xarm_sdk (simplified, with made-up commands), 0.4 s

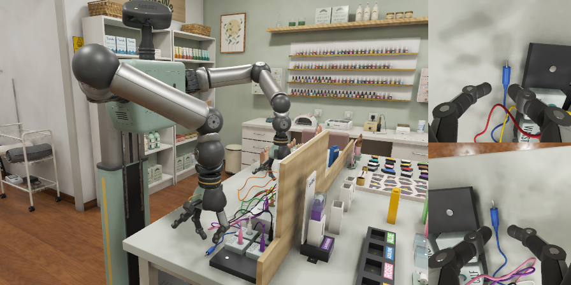R 530 -279 897, 0 1 -100, -100 0 0, 19, tips 0 -19 145, 23 102 129, 0 17 147, -23 103 129. L 526 271 896, 0 -1 -100, 100 0 0, 20, tips 0 19 145, 23 -103 129, 0 -18 147, -23 -103 129. Base. Camera 915 -890 1323, -51 83 -23, 85 53 1
right.set_servo_cartesian([529.7, -279.4, 896.6, -179.9, 0.5, -90.1])
right.set_gripper_position(127)
right.move_thumb(0.0, -19.0, 145.1)
right.move_index(23.0, 102.4, 129.2)
right.move_middle(0.0, 17.5, 146.7)
right.move_ring(-23.0, 102.5, 129.1)
left.set_servo_cartesian([526.0, 271.2, 895.8, 179.8, 0.3, 90.0])
left.set_gripper_position(133)
left.move_thumb(0.0, 19.5, 144.8)
left.move_index(23.0, -102.5, 129.0)
left.move_middle(0.0, -17.9, 146.7)
left.move_ring(-23.0, -102.7, 129.1)
base.move(0.0, 0.0, 0.0)

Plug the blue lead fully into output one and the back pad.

right.set_servo_cartesian([531.0, -280.7, 871.4, -180.0, 0.5, -90.2])
right.move_thumb(0.0, -18.9, 145.2)
right.move_index(23.0, 102.3, 129.3)
right.move_middle(0.0, 17.4, 146.8)
left.set_servo_cartesian([530.1, 270.6, 870.3, 179.9, 0.3, 92.5])
left.move_thumb(0.0, 19.4, 144.8)
left.move_index(23.0, -102.5, 129.1)
left.move_middle(0.0, -18.3, 146.2)
left.move_ring(-23.0, -103.2, 128.7)
base.move(0.1, 0.0, 0.0)
